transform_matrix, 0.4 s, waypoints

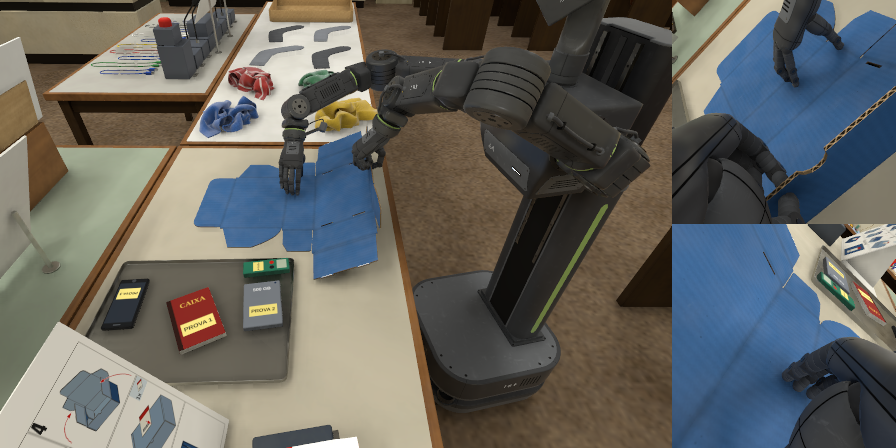R 597 -212 14, 0 3 -100, 29 96 3, 80, tips 13 -7 104, 18 85 105, 4 85 106, -10 86 102, -24 85 87. L 433 -74 120, -20 4 -98, -96 20 20, 0, tips 15 -30 90, 16 -42 92, 5 -38 52, -9 -35 47, -18 -35 43. Base. Camera 689 704 642, -16 -74 -65, -98 21 1
right matrix: -0.958 0.286 0.004 0.597 0.286 0.958 0.033 -0.212 0.006 0.033 -0.999 0.014; gripper: 0.080; thumb: 0.013 -0.007 0.104; index: 0.018 0.085 0.105; middle: 0.004 0.085 0.106; ring: -0.010 0.086 0.102; little: -0.024 0.085 0.087
left matrix: -0.200 -0.959 -0.201 0.433 -0.980 0.196 0.040 -0.074 0.001 0.205 -0.979 0.120; gripper: 0.000; thumb: 0.015 -0.030 0.090; index: 0.016 -0.042 0.092; middle: 0.005 -0.038 0.052; ring: -0.009 -0.035 0.047; little: -0.018 -0.035 0.043
base: 0.000 0.000 0.000

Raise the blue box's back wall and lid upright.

right matrix: -0.959 0.282 -0.004 0.596 0.282 0.959 0.031 -0.212 0.012 0.029 -0.999 0.012; thumb: 0.011 -0.003 0.104; index: 0.018 0.087 0.105; middle: 0.003 0.091 0.105; ring: -0.010 0.087 0.102; little: -0.024 0.086 0.087
left matrix: -0.200 -0.964 -0.175 0.430 -0.980 0.196 0.036 -0.074 0.000 0.179 -0.984 0.114; thumb: 0.016 -0.041 0.085; index: 0.018 -0.031 0.084
